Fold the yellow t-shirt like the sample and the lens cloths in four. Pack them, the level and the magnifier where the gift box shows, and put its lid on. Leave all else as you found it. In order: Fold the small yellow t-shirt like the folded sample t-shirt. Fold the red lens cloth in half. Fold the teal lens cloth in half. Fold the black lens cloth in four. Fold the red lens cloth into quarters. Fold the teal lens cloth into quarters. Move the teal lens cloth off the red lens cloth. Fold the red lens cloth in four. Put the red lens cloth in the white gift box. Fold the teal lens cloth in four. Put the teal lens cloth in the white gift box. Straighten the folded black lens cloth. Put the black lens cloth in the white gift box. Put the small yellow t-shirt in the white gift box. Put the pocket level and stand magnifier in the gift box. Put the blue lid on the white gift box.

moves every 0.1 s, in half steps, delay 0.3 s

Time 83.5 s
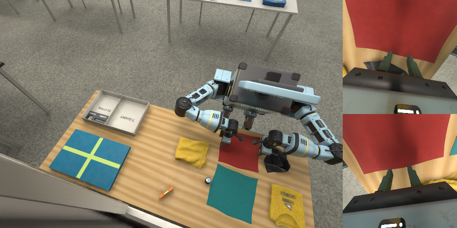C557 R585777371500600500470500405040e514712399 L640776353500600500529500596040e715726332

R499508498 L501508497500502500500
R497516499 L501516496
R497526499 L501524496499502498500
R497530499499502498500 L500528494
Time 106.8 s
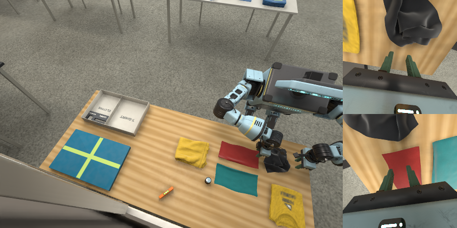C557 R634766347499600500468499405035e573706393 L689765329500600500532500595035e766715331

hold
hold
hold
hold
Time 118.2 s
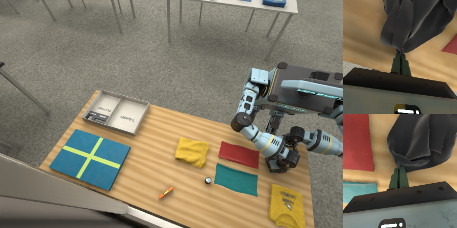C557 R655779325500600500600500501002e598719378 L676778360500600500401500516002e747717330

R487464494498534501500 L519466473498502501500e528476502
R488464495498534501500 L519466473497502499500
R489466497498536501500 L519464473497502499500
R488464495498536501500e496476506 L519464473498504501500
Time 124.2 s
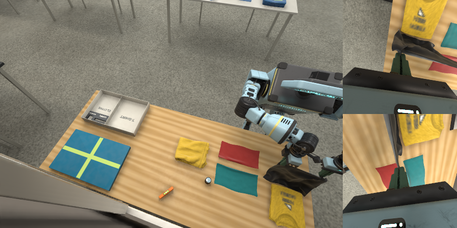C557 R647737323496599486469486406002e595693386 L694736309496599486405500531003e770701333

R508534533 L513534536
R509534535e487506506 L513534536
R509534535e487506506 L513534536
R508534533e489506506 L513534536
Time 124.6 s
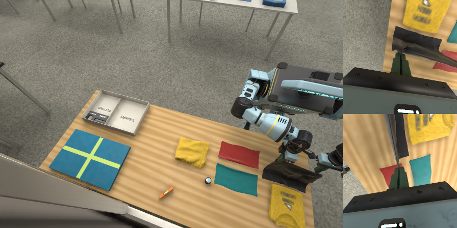C557 R649744330496599486469486406002e592696387 L696744316496599486405500531003e774705333

R508534533 L513536536
R508532533 L514536537e516506503
R509534535 L512534538500500500500e518508503
R507534536 L512532536e513510502
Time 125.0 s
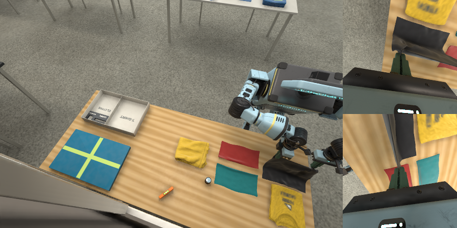C557 R651750336496599487469486406002e590696388 L698750322496599486405500531002e777707333

R509534535 L513534536502500499500e511516501
R509534535503500501500 L514532537504500499500e511514501
R509534535504500501500 L515532539504498499500
R509534535 L515532539503498497500
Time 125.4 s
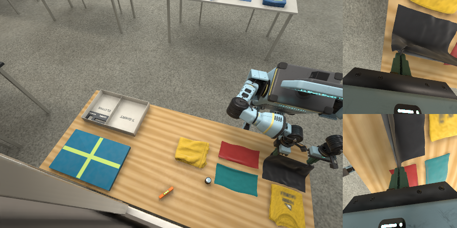C557 R653757343496599486469486406002e588698389 L701757330495599486405500532002e780709334

R509534535504498499500 L515534539505500496500
R509534535506498498500 L514532537
R509534535506500498500 L515532539504500499500
R512534536504500501500 L515532539506500498500
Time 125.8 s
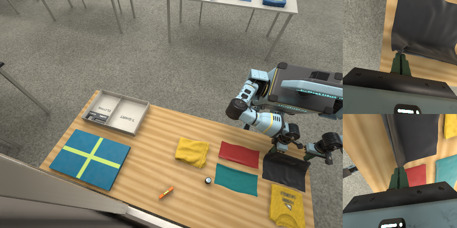C557 R656764351496599488468487406002e588701388 L703764338496599488405500531002e782712334

R510534537504500501500 L513532540
R509534535506498498500 L513532540504498499500
R509534535506498498500 L513532540506498498500
R510534537 L515532539506500498500
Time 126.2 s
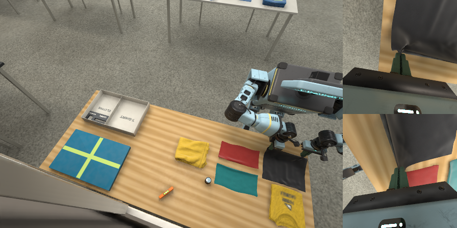C557 R659772359497600491468491406002e587705387 L706771347497600492405500532002e783717334

R512534536506500498500 L515532541508500498500e502512499
R511534534511500496500 L515530539510500497500
R507530527e503516495 L510526532507500496500
R504524518506498500500e503506495 L507522523
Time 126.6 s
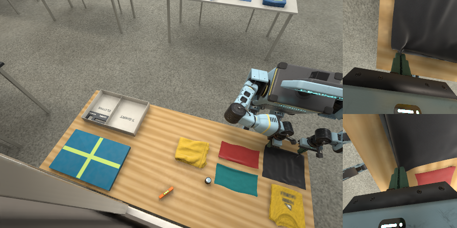C557 R661778365498600494468493405002e588708386 L709777354498600495405500531002e783720333

R501520510504498501500e503508497 L506512511502500499500
L503504503
hold
hold
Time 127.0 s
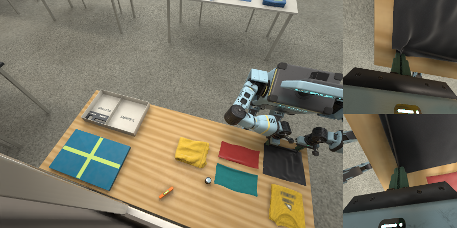C557 R662784371500600499468499405002e588712385 L711783361500600499405501531002e782723333

hold
R500504506500500500514 L506502500502500499514
R501506510500500500516 L510504499
R501506510 L512504498
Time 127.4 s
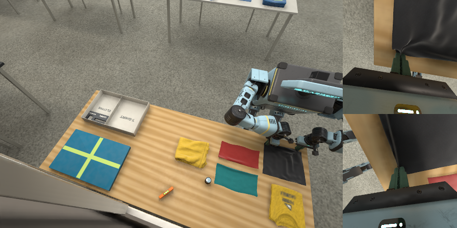C557 R663784371500600500468500405002e588712385 L711783361500600499405500531002e783723333

R501504510503498501509 L510504497500500500508
R504504511 L510504497
R503506510500498500509 L510504499501500497508
R504506511 L510504499
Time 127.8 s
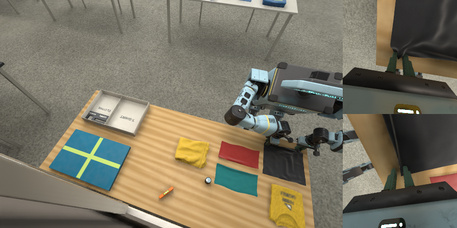C557 R663784373500600500468500405027e589712384 L713783360500600500405500532024e785723334

R503502510 L510500497
R503482510 L508482498
R502464508 L504466501
R501470504 L501472502
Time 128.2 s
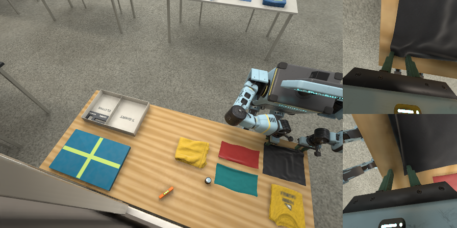C557 R664784375500600499468499405036e589712384 L714783360500600500405500532032e787723335

L500490500500500500504
hold
L500500500500498500497
hold
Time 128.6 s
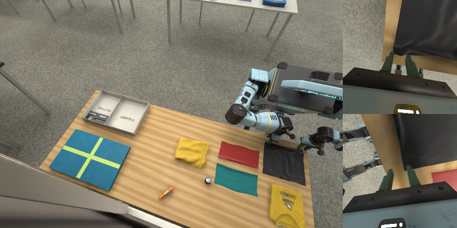C557 R664779376500600500469500405036e589709385 L715778360500600500405500532032e788720335

L500500500
hold
hold
hold
R499496498 L499496496500508500504
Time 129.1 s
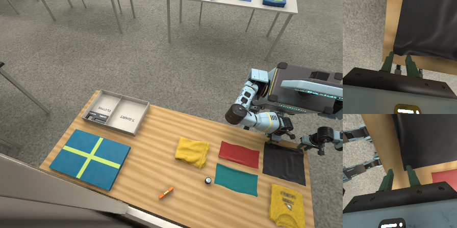C557 R664779376500600500469500405036e589709385 L715778360500600500405500531033e788720335

R496492495 L496490489500516500500
R495488491 L495484483500524500500
R497484490 L493482479501532502500
R496482489 L493480477501534502500
R494484489500502500500 L493480477500534500500
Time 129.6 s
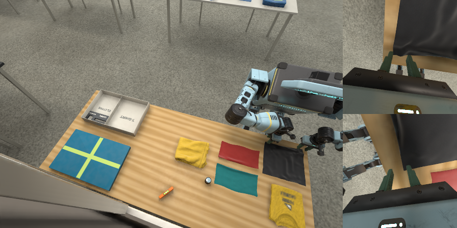C557 R664778375500600500469500405036e588709385 L715777358500600500407500536037e788720335

R494486489 L493486479500534500500e500488500
R496488487 L494492481500534500500
R495492483 L496496482500534500500
R492496482 L495500485500534500500
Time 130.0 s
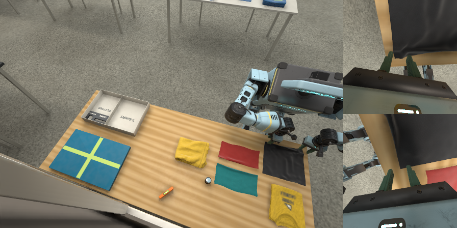C557 R663775373500600500468500405036e588707386 L713773354500600500419500558037e788718335

R492498482 L495500483500534500500
R494500481 L495498483500534500500
R493500479e497494503 L495498485498534501500
R493500479500500500504 L495500485498534501504e497500499
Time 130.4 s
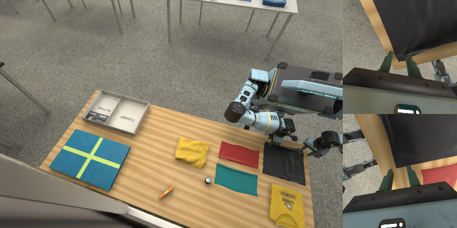C557 R661773370500600500468500405036e587706387 L712772350500600500437499577037e788717335

R494498481 L495500485500534500500e496494499
R492498482 L495498483500534500497
R492500482 L495500483500534500500
R492500482 L497500484500534500500
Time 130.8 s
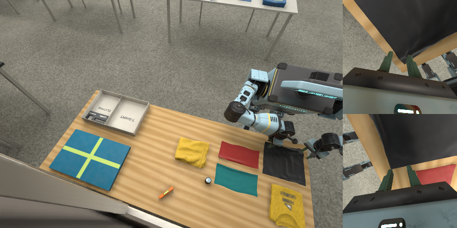C557 R660773365500600500468500405040e587706387 L711771346500600500459500591041e788718335

R494498481 L497498484500534500500
R494498481499500498503 L495498483500532500503
R494498481 L495500483500534500500
R493498479500500500496 L495500485500534500500
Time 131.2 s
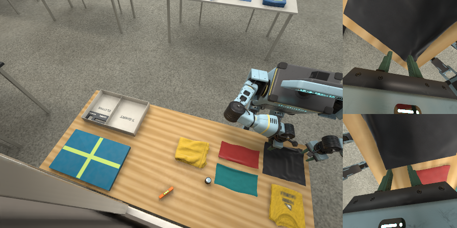C557 R658772361500600500468500405040e586706387 L710771343500600500485500599041e787718335

R494498481 L496498482500534500496
R494500481 L497498484500532500500
R495500485 L496500487500526500500
R496500489 L495500491500520500506
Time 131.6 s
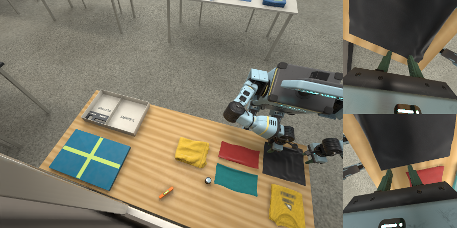C557 R657772356500600500468500405039e586707387 L709771339500600500514500599044e786719334

R498500494
hold
L500500500
hold
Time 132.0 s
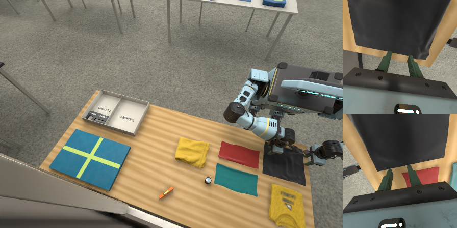C557 R656772353500600500468500405039e586707387 L708771336500600500530500595044e785719334

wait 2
R498516494 L500516494
R498534488 L501534489e500508500
R500542485 L500542487500502500500
R498536486 L500536487498502501500
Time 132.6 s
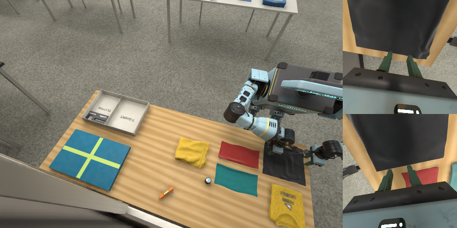C557 R656772353500600500468500405039e586707387 L708771336500600500531500595040e785719334

R499522492 L500522494
L499508498
hold
R501500502500498500500
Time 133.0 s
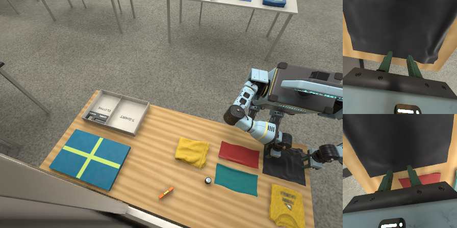C557 R655780350500600500468500405039e587713385 L708779333500600500532500595040e785722334

hold
hold
R498508501 L500508500
R498516501 L500516500
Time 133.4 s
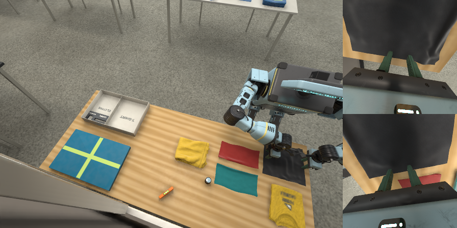C557 R655781350500600500469500405039e587713385 L708779333500600500532500595040e785723334

R499520498500502500500 L500520500500498500500
R499518498 L500516500
R500512500 L500510500
L500504500
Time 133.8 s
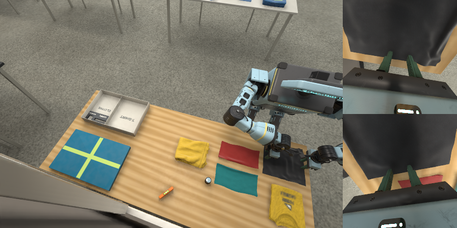C557 R655783350500600500469500405039e587714385 L708782333500600500532500595040e785724334

hold
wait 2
R500504500500500500490 L500502500500500500490
R500504500500500500490 L500502500500500500490
R500504500500500500496
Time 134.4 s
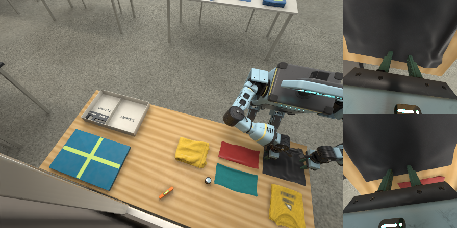C557 R655785350500600500468500405039e587715385 L708783333500600500531500595040e785725334

R500504500500500500503 L500502500502500499503
R500504500500500500493 L500502500502500499495
hold
hold
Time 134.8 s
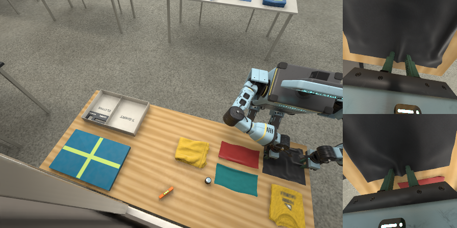C557 R655785350500600500468500405032e587715385 L708783333500600500531500595030e785725334

hold
R500504500500500500493 L500502500500500500493
hold
hold
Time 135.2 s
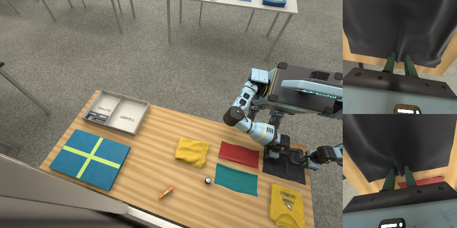C557 R655785350500600500468500405025e587715385 L708783333500600500531500595025e785725334

hold
R500504500500500500493 L502502499500500500493
hold
hold
hold
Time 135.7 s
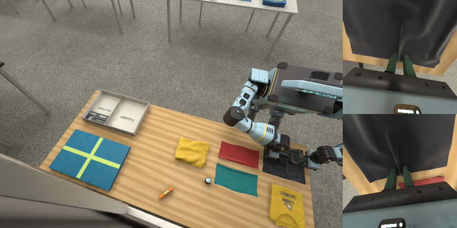C557 R655785350500600500468500405011e587715385 L708783333500600500531500595011e785725334

R498504501500500500496 L500502500500500500496
hold
L500502500500500500503
R500504500500500500495 L500502500500500500495
hold
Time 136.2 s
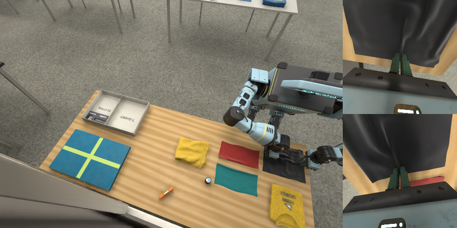C557 R655785350500600499468499405006e587715385 L708783333500600500531500595005e785725334

hold
hold
hold
hold
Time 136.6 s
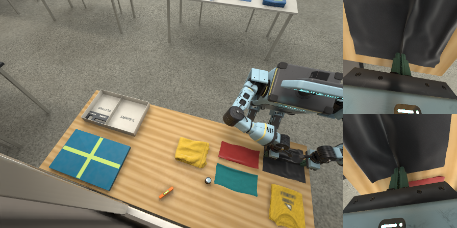C557 R655785350500600499468499405002e587715385 L708783333500600499531501595002e785725334

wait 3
R498494501e499490503 L500494500
R499484503 L500482500
R500470500 L502470499
R501460502 L502462499
R499454503 L503456501
R499456504 L503456503
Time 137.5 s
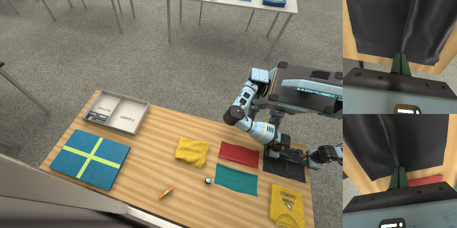C557 R655782350500600499468499405002e587713385 L708780333500600500531500595002e785723334

R501456508 L502456506
R504458511e502474506 L502458508
R504458511e502472506 L503460510e500478500
R504458511e501472508 L504458511
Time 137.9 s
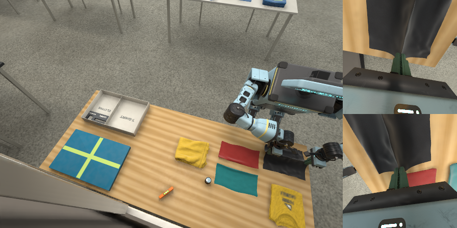C557 R655772351500600499468499405002e587709387 L708771334500600500531501595002e786719334

R504458511 L504456511
R504460513 L504460511
R505462517 L507462515
R507464523 L507466523
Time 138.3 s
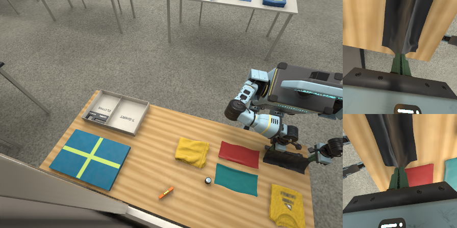C557 R656763354500600499468499405002e586703388 L709762336500600500531501595002e786715335

R508464525 L508466525
R507468523 L508468525
R507474521502498499500 L506472519
R505480515 L504480513
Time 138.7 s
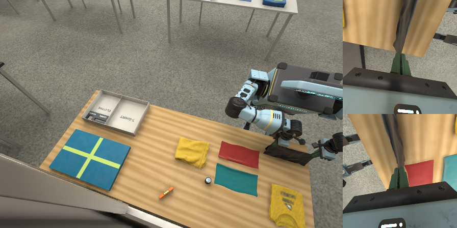C557 R657754358500600499468499405002e586698390 L711753341500600499531501595002e787710336

L502490506
hold
L500500500
R500500500
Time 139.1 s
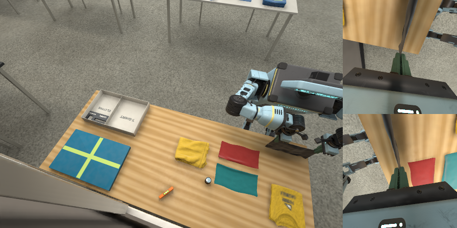C557 R658749362500600500469500405002e587695391 L712748344500600500531500595002e788708337

hold
hold
hold
hold
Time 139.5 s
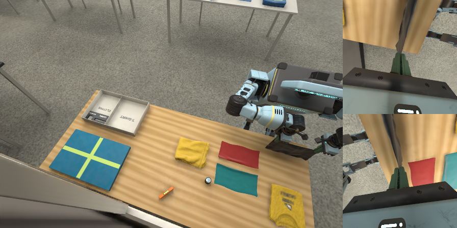C557 R658750362500600500469500405002e587696391 L712748344500600500531500595002e788708337

hold
hold
hold
hold
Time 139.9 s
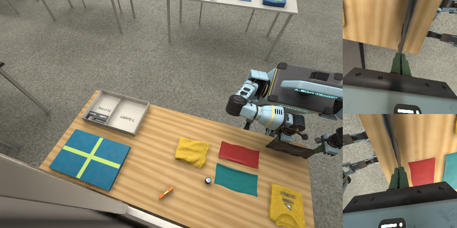C557 R658750362500600500469500405002e587696391 L712748344500600500531500595002e788708337

hold
hold
hold
hold
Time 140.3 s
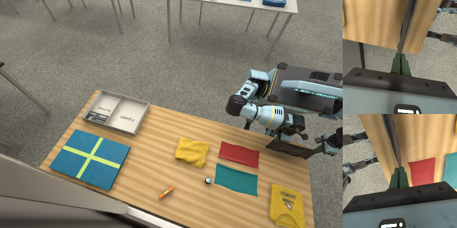C557 R658750362500600500469500405002e587696391 L712748344500600500531500595002e788708337

hold
hold
hold
hold
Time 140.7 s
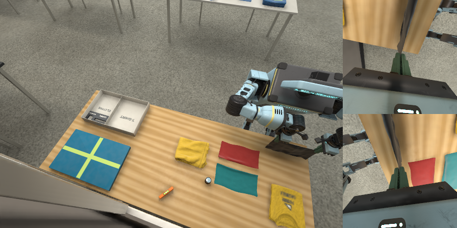C557 R658750362500600500469500405002e587696391 L712748344500600500531500595002e788708337

hold
hold
hold
hold
hold
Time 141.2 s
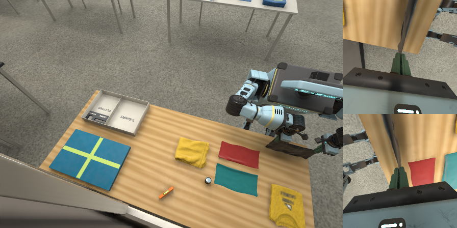C557 R658750362500600500469500405002e587696391 L712748344500600500531500595002e788708337

hold
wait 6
R501508497504500499500 L499510498506500498500e502500499
R500518494508500498500 L498520494510500497500
R497528484511500496500 L496528487511500496500
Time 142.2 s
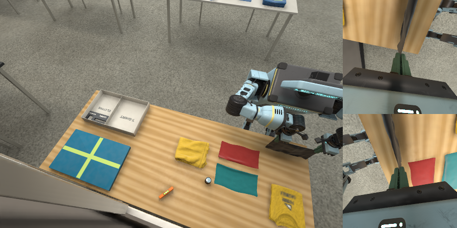C557 R658750362500600500469500405002e587696391 L712748344500600500531500595002e788708337

R493532477511500496500 L492532482511500496500
R492532475511500496500 L492532475511500496500
R491530473511500496500 L491532473511500496500
R491530471511500496500 L491530471511500496500
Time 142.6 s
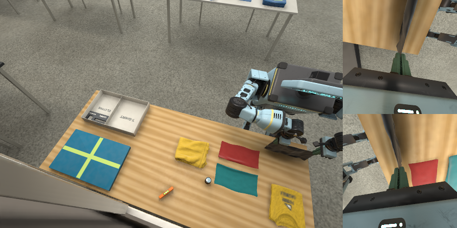C557 R658754359502600507469507405002e587698390 L711753342502600507531493595002e787709336

R488528470511500496500e507520489 L491528471511500496500
R488528470511500496500e509518489 L491528471511500496500
R490528470511500496500 L491528471511500496500
R490528470511500496500 L490528470511500496500
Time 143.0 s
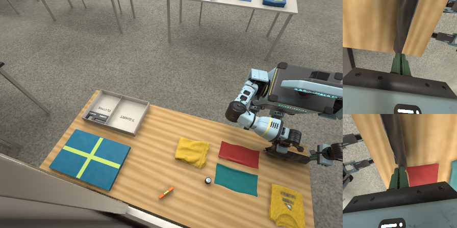C557 R656762352505598517469518407002e588706386 L709760335505598517531482593002e782715333

R490528470511500496500 L490528470511500496500
R490526470511500496500 L490528470511500496500
R491526471511500496500 L491528471511500496500e470508493
R490526470511500496500 L491526471513500496500
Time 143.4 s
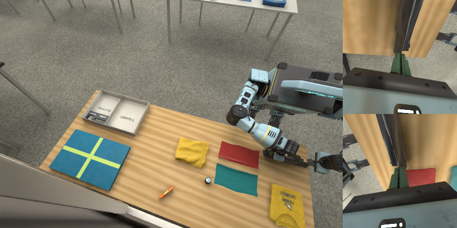C557 R654767347508597525470526408002e590710384 L707766329508596525530474592002e779718332

R488526470513500496500 L490526470513500496500
R490528470513500496500 L490528470513500494500
R490526470513500496500 L490526470511500494500
R490526470513500496500 L491526471511500496500
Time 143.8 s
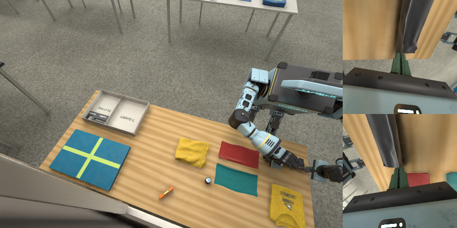C557 R651772340511594534470535411002e594715380 L705771323511593535529464588002e772721330

R490526470511500496500 L491526471513500496500
R492520475510500497500 L492520475511500496500
R495514483506500498500 L495514485508500498500
R498508492502500499500 L498506492
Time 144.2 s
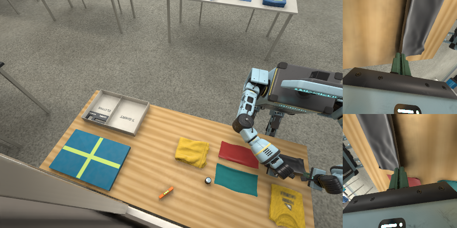C557 R649778333514589544472546416002e601722376 L702777316514589544528454584002e764725329

L499502498
hold
hold
R499498496500500500515 L499500496498500501514
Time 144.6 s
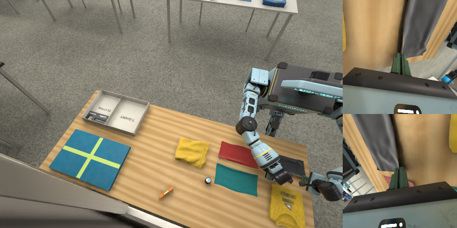C557 R648781330515587547473549417002e607725374 L701780313515586548527450582002e757728329

R498498494496500501524 L498500492494500502524
R498500492489500504500 L497500490487500504500
R497500490483500505508e483480505 L497500490481500506511
R495500485479500507500 L495500485479500507500
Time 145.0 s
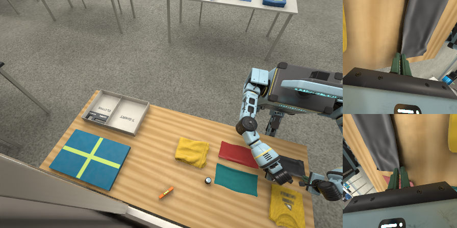C557 R648781330515587546473549417013e607725374 L701780312515587547527451583011e757728329

R493500479475502508500 L493500477475500508500
R490498474473502509500 L491498473473500509500e521482502
R489490472473500509506 L489490472473500509506
R485468471473500509500 L486468471473500509500
